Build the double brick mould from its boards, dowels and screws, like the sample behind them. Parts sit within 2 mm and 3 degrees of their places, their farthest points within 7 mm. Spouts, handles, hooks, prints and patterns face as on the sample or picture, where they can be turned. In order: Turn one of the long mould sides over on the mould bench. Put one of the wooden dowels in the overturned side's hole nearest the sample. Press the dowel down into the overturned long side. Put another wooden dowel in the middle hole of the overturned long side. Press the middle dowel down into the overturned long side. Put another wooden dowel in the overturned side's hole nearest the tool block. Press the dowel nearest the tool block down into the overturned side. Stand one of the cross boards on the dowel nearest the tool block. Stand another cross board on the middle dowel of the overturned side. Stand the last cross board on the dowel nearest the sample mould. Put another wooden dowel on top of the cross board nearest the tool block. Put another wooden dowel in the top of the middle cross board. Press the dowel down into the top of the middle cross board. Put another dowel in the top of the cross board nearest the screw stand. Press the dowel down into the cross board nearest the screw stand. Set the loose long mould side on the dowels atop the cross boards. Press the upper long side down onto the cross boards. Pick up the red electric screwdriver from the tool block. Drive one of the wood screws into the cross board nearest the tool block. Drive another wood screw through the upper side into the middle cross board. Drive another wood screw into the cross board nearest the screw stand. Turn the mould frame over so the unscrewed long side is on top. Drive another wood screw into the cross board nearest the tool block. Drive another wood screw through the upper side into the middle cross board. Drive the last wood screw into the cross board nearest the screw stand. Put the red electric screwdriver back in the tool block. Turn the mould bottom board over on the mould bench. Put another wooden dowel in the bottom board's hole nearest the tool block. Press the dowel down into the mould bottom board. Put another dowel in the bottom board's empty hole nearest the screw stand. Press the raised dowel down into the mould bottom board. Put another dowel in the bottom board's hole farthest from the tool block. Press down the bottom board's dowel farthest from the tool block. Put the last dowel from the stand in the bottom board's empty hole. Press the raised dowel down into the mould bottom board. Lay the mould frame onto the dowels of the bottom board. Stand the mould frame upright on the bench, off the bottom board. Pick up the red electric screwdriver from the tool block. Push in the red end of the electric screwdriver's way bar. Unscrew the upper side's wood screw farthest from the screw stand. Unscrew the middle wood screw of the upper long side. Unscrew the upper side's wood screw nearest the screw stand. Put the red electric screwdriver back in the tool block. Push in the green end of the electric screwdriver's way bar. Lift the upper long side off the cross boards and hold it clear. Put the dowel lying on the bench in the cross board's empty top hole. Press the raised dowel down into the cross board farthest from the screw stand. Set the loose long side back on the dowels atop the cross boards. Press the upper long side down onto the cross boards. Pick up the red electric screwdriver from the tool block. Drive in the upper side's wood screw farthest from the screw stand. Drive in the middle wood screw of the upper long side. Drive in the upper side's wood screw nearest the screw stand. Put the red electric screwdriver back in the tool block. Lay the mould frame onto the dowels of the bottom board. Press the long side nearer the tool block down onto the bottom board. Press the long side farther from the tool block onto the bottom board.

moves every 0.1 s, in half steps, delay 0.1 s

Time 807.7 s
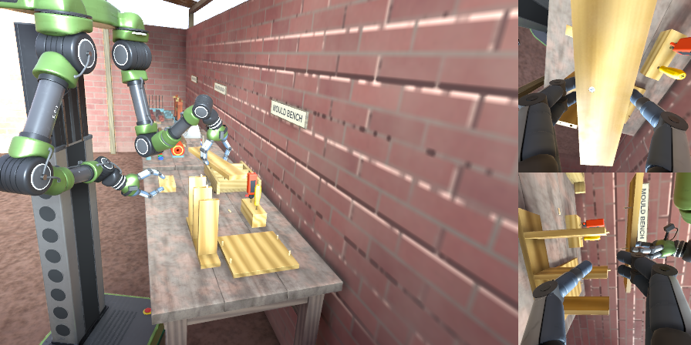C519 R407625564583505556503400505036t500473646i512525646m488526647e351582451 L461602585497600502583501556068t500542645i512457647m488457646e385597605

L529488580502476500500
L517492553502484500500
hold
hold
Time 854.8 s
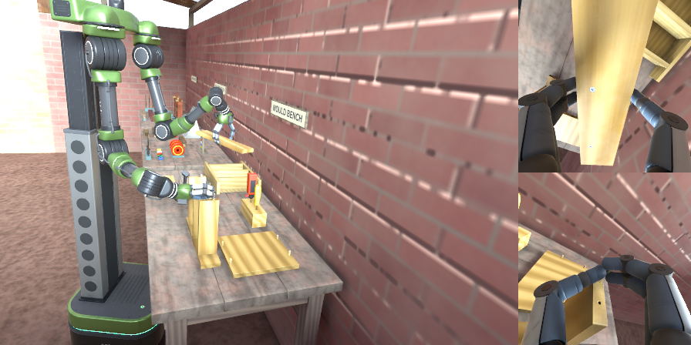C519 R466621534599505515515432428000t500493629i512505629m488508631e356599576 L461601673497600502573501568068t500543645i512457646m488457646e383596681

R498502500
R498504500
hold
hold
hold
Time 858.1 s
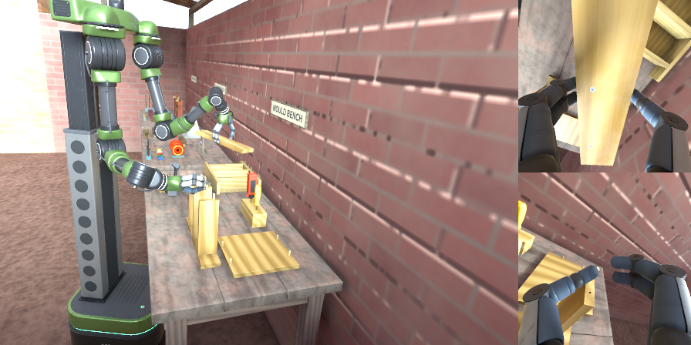C519 R458613533599505515514432428016t500483630i512516631m488516630e352600580 L461601673497600502573501568068t500543645i512457646m488457646e383596681

hold
hold
hold
R498482502508508508500
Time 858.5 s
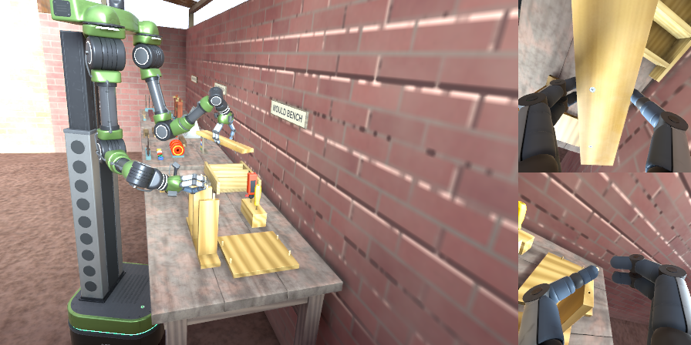C519 R458613532599505515514432428016t500483630i512516631m488516630e352600580 L461601673497600502573501568068t500543645i512457646m488457646e383596681

R498468502515516515500
R500468504519524521500
R500478504523528523500
R500488504525530525500
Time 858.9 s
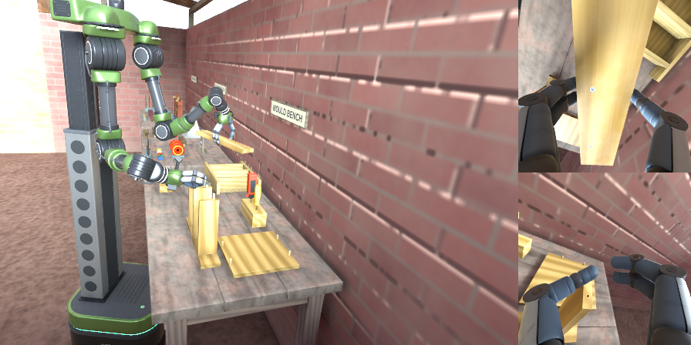C519 R458609532599513506513440421016t500483630i512516631m488516630e351599581 L461601673497600502573501568068t500543645i512457646m488457646e383596681

R502490502525530525500
R502492504525530525500
R502494502523530525500
R502494502525530525500
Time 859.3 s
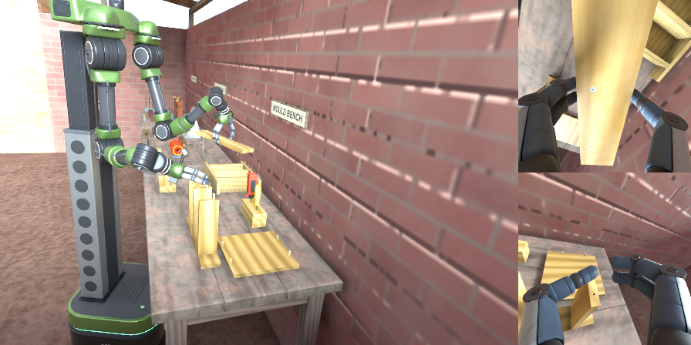C519 R459608532596528491505455411016t500483630i512516631m488516630e349599584 L461601673497600502573501568068t500543645i512457646m488457646e383596681

R502494502525530525500
R502492502525530525500
R502492502523530525500
R502492500525530525500
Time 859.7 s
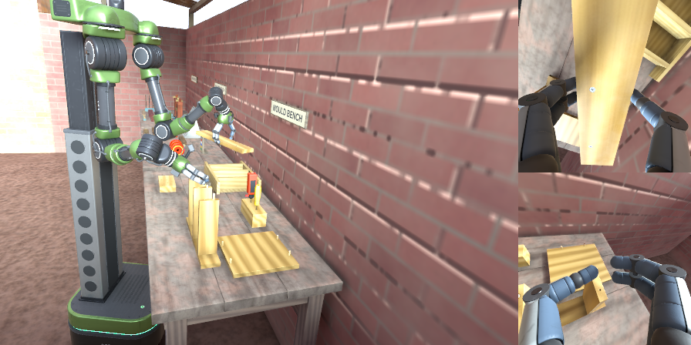C519 R459608532587544480494469405016t500483630i512516631m488516630e348599584 L461601673497600502573501568068t500543645i512457646m488457646e383596681

R502492500525530525500
R502492500526530527500
R504494502526530527500
R504494502525530525500
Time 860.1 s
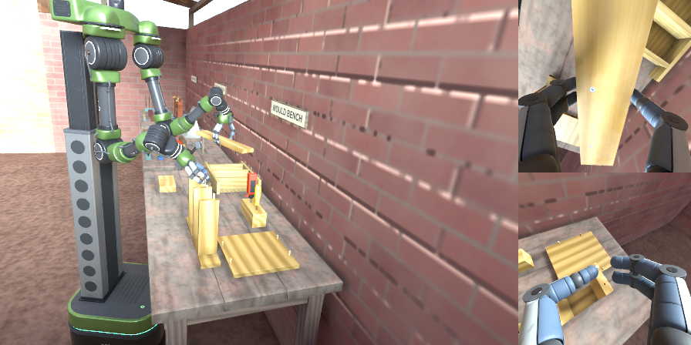C519 R460607532575561473481481404016t500483630i512516631m488516630e350599581 L461601673497600502573501568068t500543645i512457646m488457646e383596681

R504494500525530525500
R504492500525530525500
R504492500526530527500
R504492500526530527500
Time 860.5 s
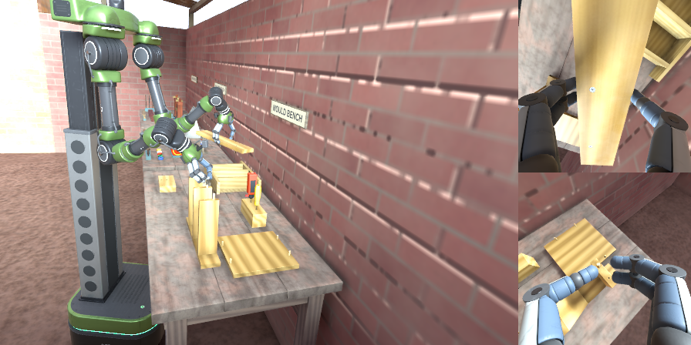C519 R461607532559575471465492407016t500483630i512516631m488516630e356599577 L461601673497600502573501568068t500543645i512457646m488457646e383596681

R502492500524530527500
R504494500523530525500
R502494500525532525500
R504494498525532525500
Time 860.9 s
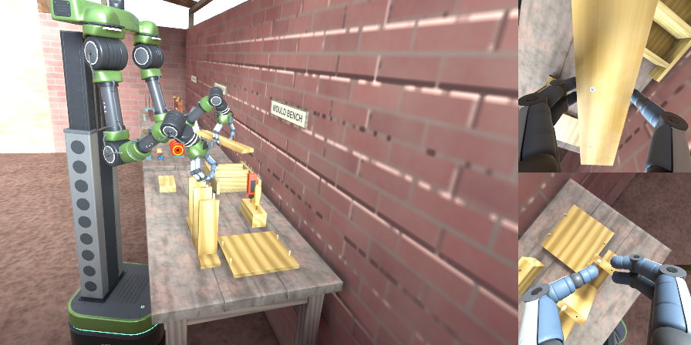C519 R461606532539589475447499415016t500483630i512516631m488516630e366598571 L461601673497600502573501568068t500543645i512457646m488457646e383596681

R504494498526530527500
R504494498526530527500
R504494498526530527500
R504494498525530525500
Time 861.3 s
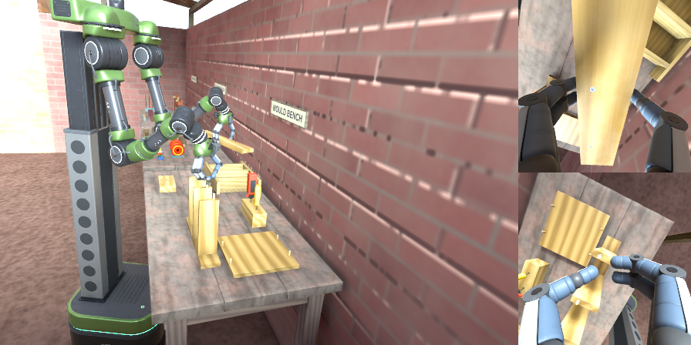C519 R462606531523596483434502425016t500483630i512516631m488516630e373597567 L461601673497600502573501568068t500543645i512457646m488457646e383596681

R504494498523530525500
R504494498523530525500
R502494500523528525500
R502496500517520517500
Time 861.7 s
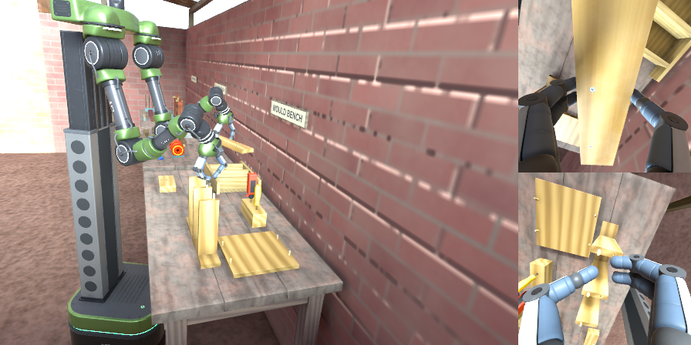C519 R463605531505600495421501438016t500483630i512516631m488516630e381594562 L461601673497600502573501568068t500543645i512457646m488457646e383596681

hold
hold
hold
hold
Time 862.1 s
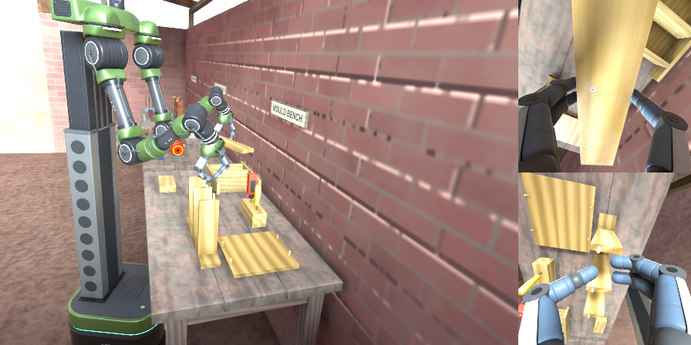C519 R463605531499600501417500444016t500483630i512516631m488516630e384592560 L461601673497600502573501568068t500543645i512457646m488457646e383596681

Rt500498502i500502502m500502502
Rt500485511i500514511m500514511
Rt500464518i500535518m500535518
Rt500450514i500548514m500548514
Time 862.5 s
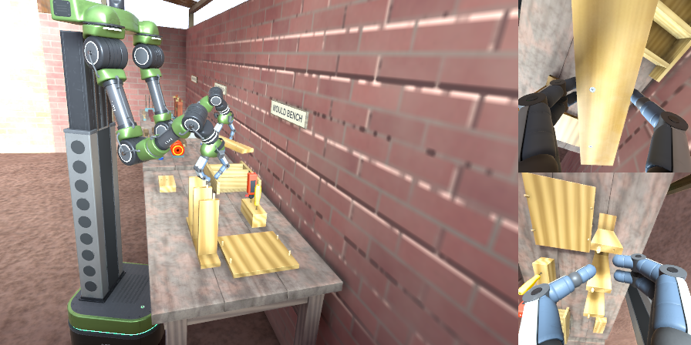C519 R463605531500600500417500444030t500476636i512523637m488523637e384592560 L461601673497600502573501568068t500543645i512457646m488457646e383596681

Rt500457506i500544506m500544506
Rt500474499i500527499
Rt500488498i500513498m500513498
hold
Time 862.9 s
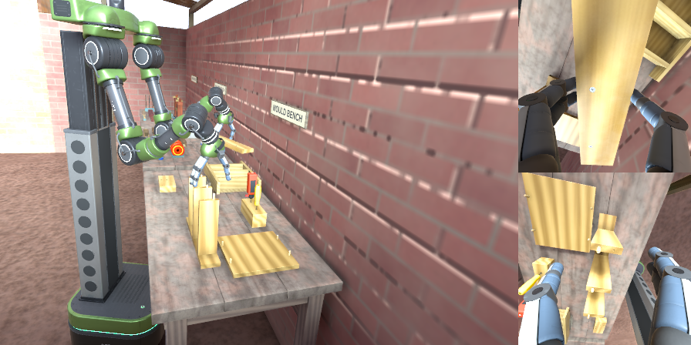C519 R463605531500600500417500444126t500428647i512571648m488572648e384592560 L461601673497600502573501568068t500543645i512457646m488457646e383596681

Rt500498499
Rt500508499i500492499m500492499
R496502500t500512500i500489500m500488500
R496506500i500489499
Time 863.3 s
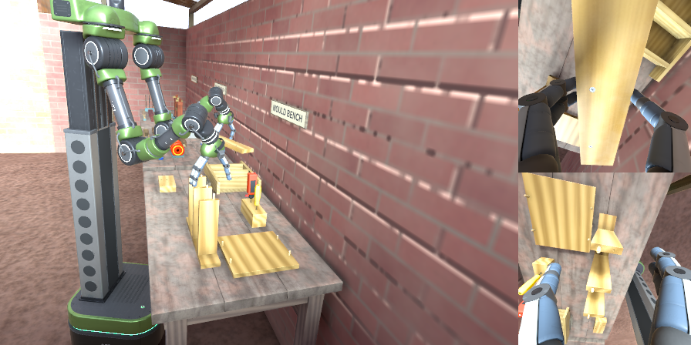C519 R463605531500600500417500444123t500429646i512569647m488569647e384592560 L461601673497600502573501568068t500543645i512457646m488457646e383596681

R496508500t500511499i500490499m500489499
R498508502t500510500i500489500m500489500
R498508502t500511500i500488500m500489500
R498510502t500511500i500488500m500488500
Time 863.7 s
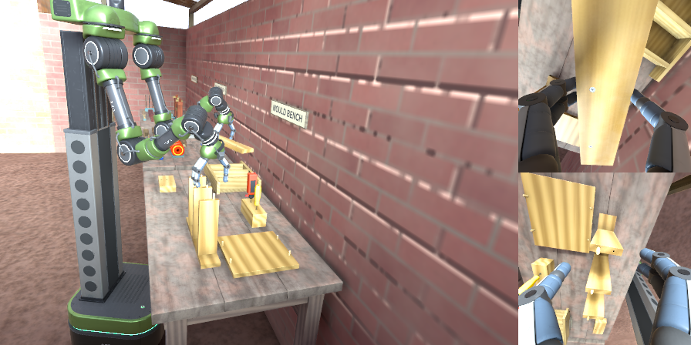C519 R463607531500600500417500444096t500443646i512555647m488555647e384592560 L461601673497600502573501568068t500543645i512457646m488457646e383596681

R496510502t500511500i500488500m500489500
R496508502500502498500t500511500i500488500m500489500
R496508500t500511500i500488500m500488500
R498508500t500511500i500488500m500488500
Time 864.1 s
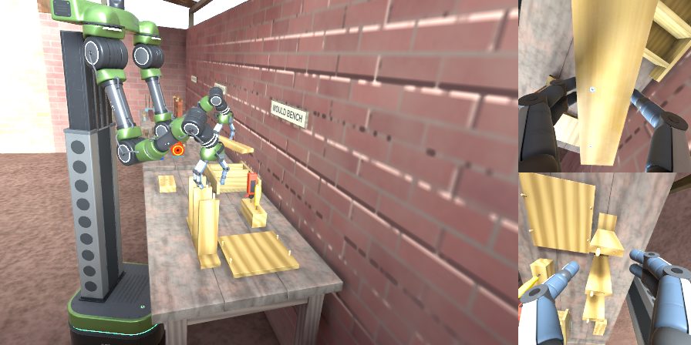C519 R463609531500600500417500444070t500455646i512541647m488542647e383593561 L461601673497600502573501568068t500543645i512457646m488457646e383596681

R498508500t500511500i500488500m500488500
R498508502t500512500i500488500m500488500
R498508502t500512500i500488500m500488500
R496508502t500513500i500488500m500487500
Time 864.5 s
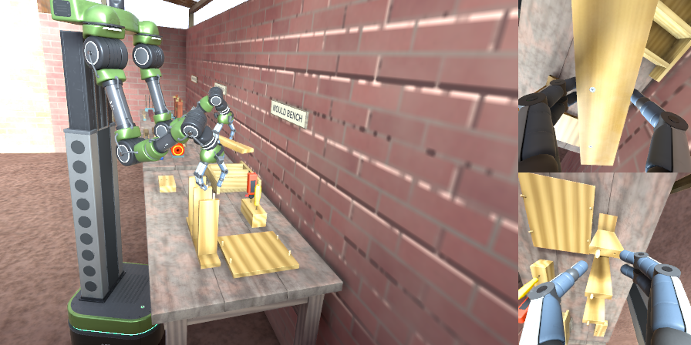C519 R463610531500600500417500444043t500469646i512528647m488529647e382593561 L461601673497600502573501568068t500543645i512457646m488457646e383596681

R496506500t500513500i500488500m500487500
R496506500t500513500i500489500m500489500
Rt500510497i500493498m500493498
Rt500504500i500497500m500496500
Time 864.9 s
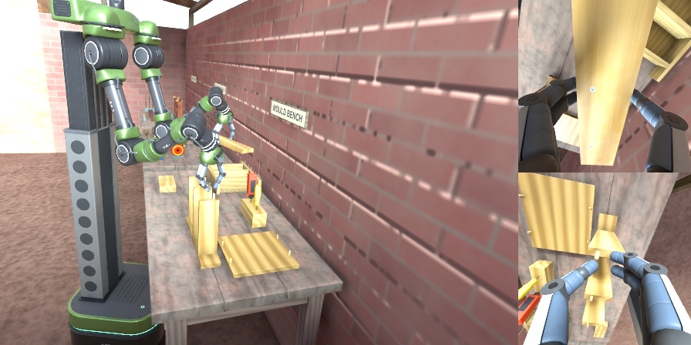C519 R462612531500600500417500444012t500485646i512514647m488514647e381594562 L461601673497600502573501568068t500543645i512457646m488457646e383596681

R498498502t500509497i500494498m500493498
Rt500517492i500487495m500486495
Rt500503499i500497499m500497499
R498504502498500500500t500494503i500503502m500504502
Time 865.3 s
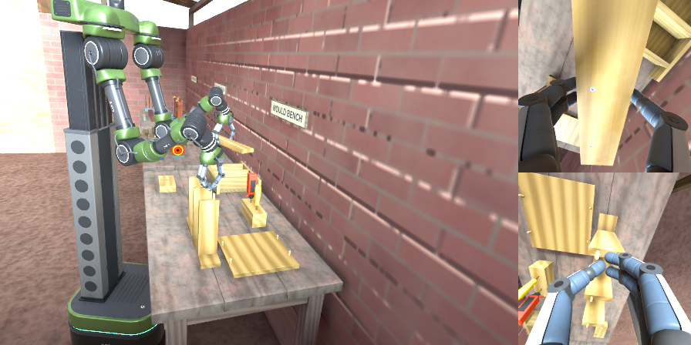C519 R462612531500600500417500444000t500497641i512506644m488505644e381594562 L461601673497600502573501568068t500543645i512457646m488457646e383596681

R498516502
R498524504
R498524504
R498522502t500499500i500501500m500501500
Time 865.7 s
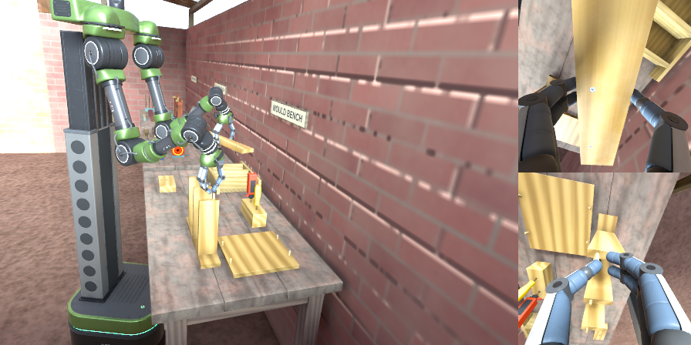C519 R463615531500600500417500444007t500488646i512511647m488512647e380594563 L461601673497600502573501568068t500543645i512457646m488457646e383596681

R498520502
R498524500
R498526500t500498501
R496530500t500497501
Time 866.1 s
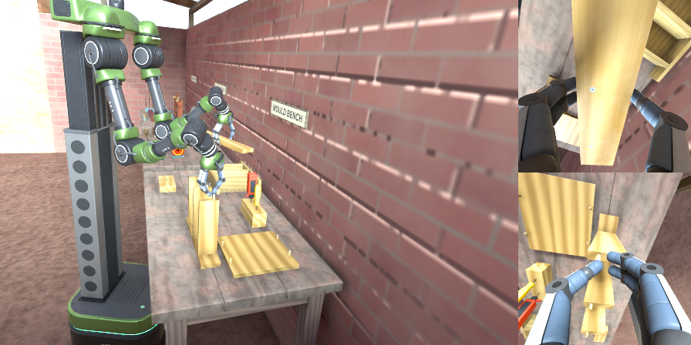C519 R463617532501600500417501444006t500489644i512512647m488512647e379594563 L461601673497600502573501568068t500543645i512457646m488457646e383596681

R496532498t500496502
R494536498t500495503
R494538498t500494504
R494538498t500493504
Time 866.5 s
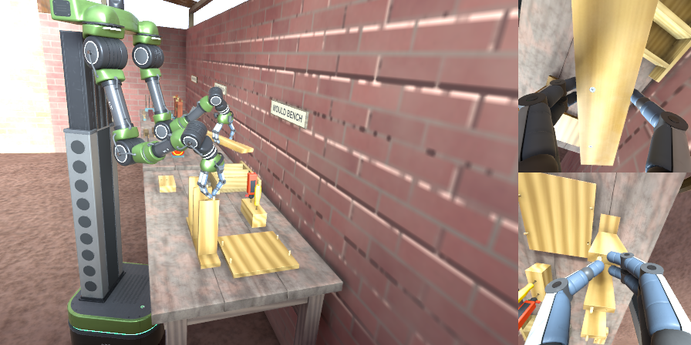C519 R463619532502600499417501444004t500491643i512512647m488512647e379595563 L461601674497600502573501568068t500543645i512457646m488457646e383596681

Rt500492505
R492532496t500490505
hold
Rt500488506
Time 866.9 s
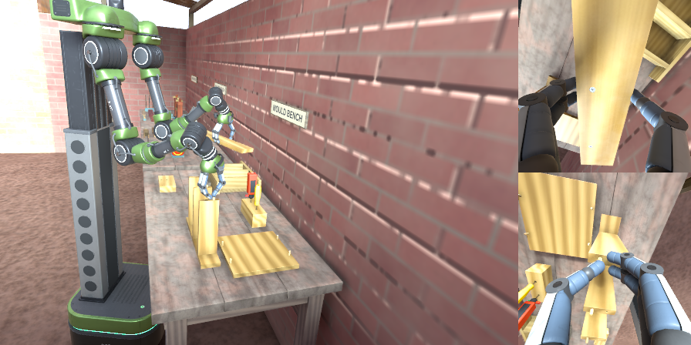C519 R464620532502600499417502444003t500491643i512512647m488512647e378595564 L460601674497600502573501568068t500543645i512457646m488457646e383596681

Rt500487506
Rt500486506
Rt500486507
Rt500485507
R494522496t500485507
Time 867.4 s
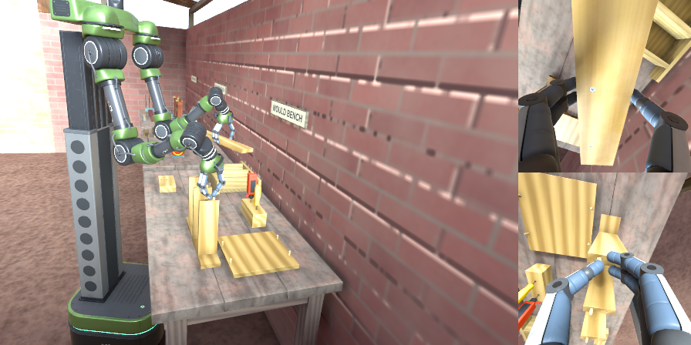C519 R463620532503600500417502444005t500490644i512512647m488512647e378595563 L460601674497600502573501568068t500543645i512457646m488457646e383596681

R494510498t500484506
R496492498t500484506
R498472500t500485505
R498468502t500488503
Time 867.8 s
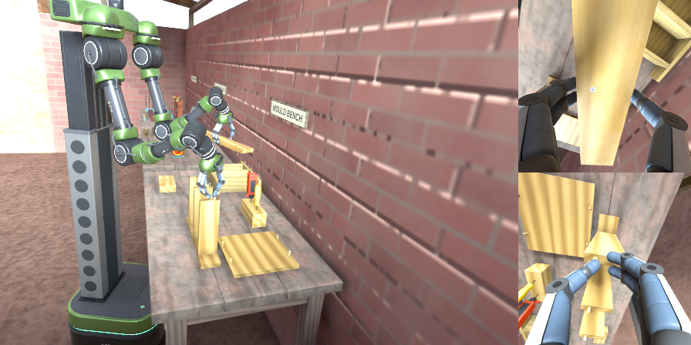C519 R463619531501600500417501445013t500482648i512512647m488512647e379595563 L461601673497600502573501568068t500543645i512457646m488457646e383596681

Rt500501499
Rt500510496
R494492502t500511496
Rt500508497
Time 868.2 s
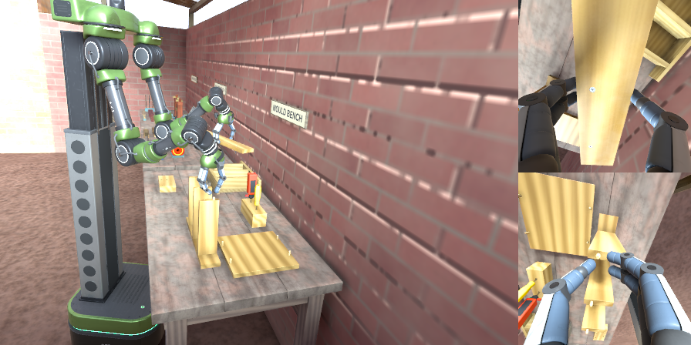C519 R463615531500600500417500444014t500481648i512512647m488512647e380594563 L461601673497600502573501568068t500543645i512457646m488457646e383596681

Rt500504498
hold
hold
hold
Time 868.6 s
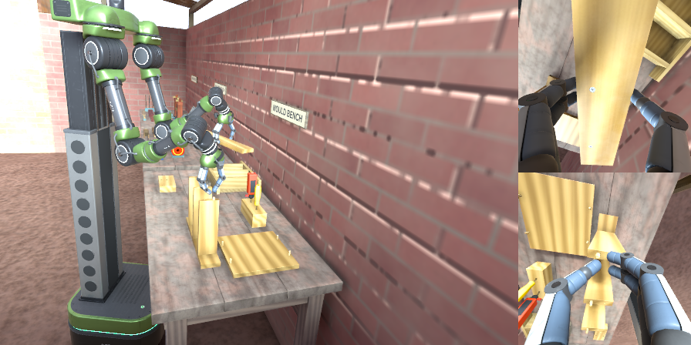C519 R463615531500600500417500444008t500487645i512512647m488512647e380594563 L461601673497600502573501568068t500543645i512457646m488457646e383596681

hold
R491488484500508500500t500496500i500504500m500504500 L503500456500506500500
R486482465500514500500 L513502409500510500500
R481492443500522500500 L519504373500514498500
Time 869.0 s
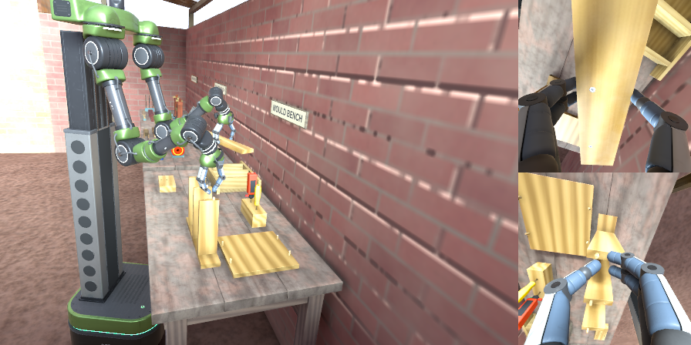C519 R462614530500600500416500446011t500485645i512513647m488513647e380594562 L461601670497600502575501567068t500543645i512458646m488457646e383596681

R478512431500526500500 L520504363498516498500
R474528425500530500500 L520504363498516498500
R470534428498530500500 L520504365498516498500
R468538432498530500500 L520504367498516498500
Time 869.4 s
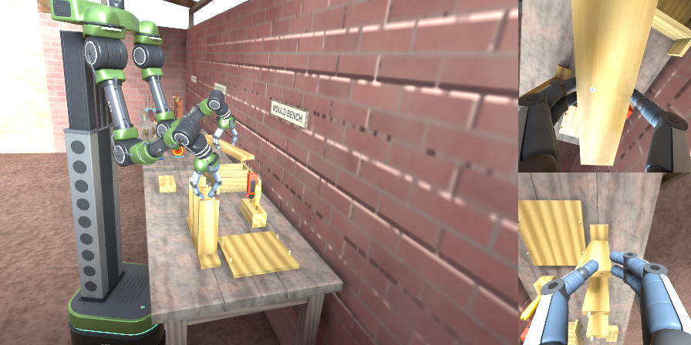C519 R459616518500600500408500460016t500483645i512516647m488516647e379594560 L465603646498600503580500560068t500543645i512458646m488457646e389593673

R468540434498530500500 L520504367498516498500
R466544436500530500500 L520504367498516500500
R466548438500530498500 L520504367498516500500
R464552440500530498500 L520504367498516498500
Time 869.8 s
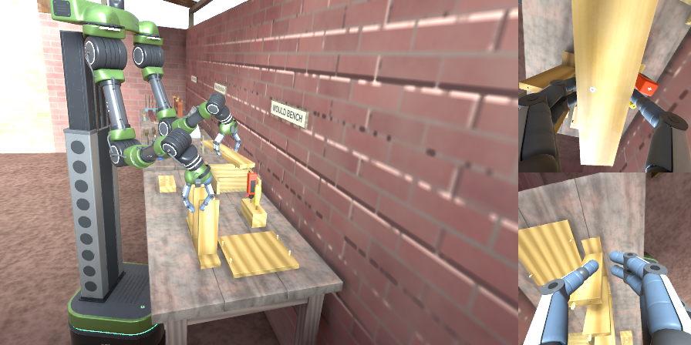C519 R453624506500600500403500478016t500483645i512516647m488516647e376594558 L469604622498600503586500552068t500543645i512458646m488457646e394588662

R465552442498530500500 L520504367498516498500
R463554446498528500500 L520504367498514498500
R465554452498526500500 L520502369496514498500
R474538469498518500500 L520502369496516498500
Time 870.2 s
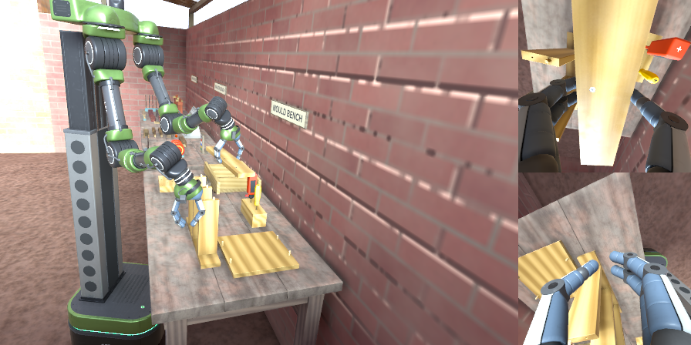C519 R448633496500600500400500495016t500483645i512516647m488516647e373595557 L473606598499600502590500544068t500543645i512458646m488457646e400580649

L520502371498516498500
L519502379498514498500
R498498502 L516502395498512498500
L510498431
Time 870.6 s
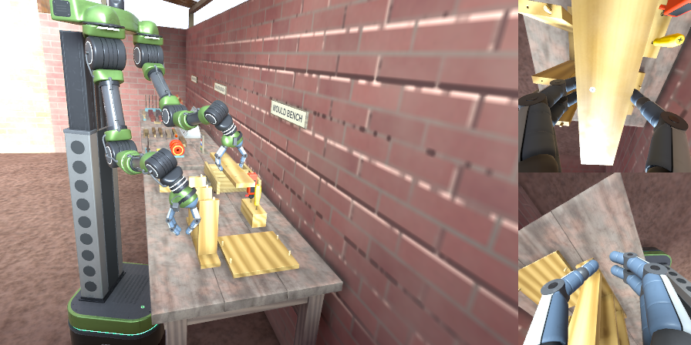C519 R445637492500600499400500501016t500483645i512516647m488516647e371595558 L477607576500600502594500535068t500543645i512458646m488457646e405568635

hold
hold
hold
L498496504
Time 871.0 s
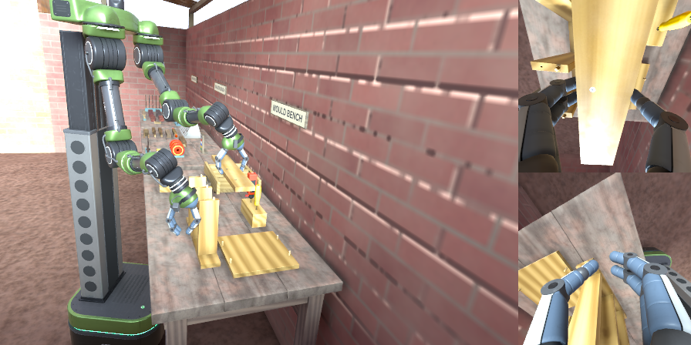C519 R445637492500600499400500501016t500483645i512516647m488516647e371595558 L478607569500600501594499533068t500543645i512458646m488457646e407561630

hold
hold
hold
hold
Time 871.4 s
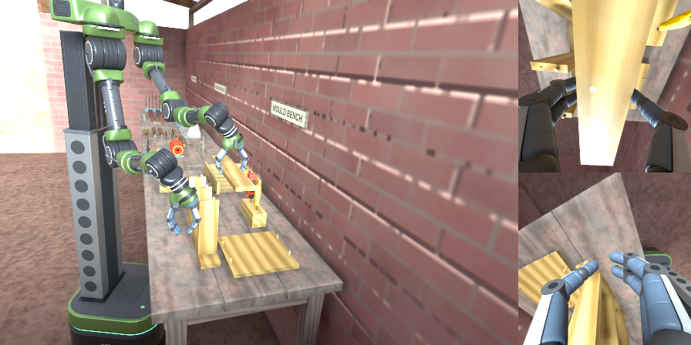C519 R445637492500600499400500501016t500483645i512516647m488516647e371595558 L478607569500600501594499533068t500543645i512458646m488457646e407561630

hold
hold
L474496496
L449496487500502500500
L425498478
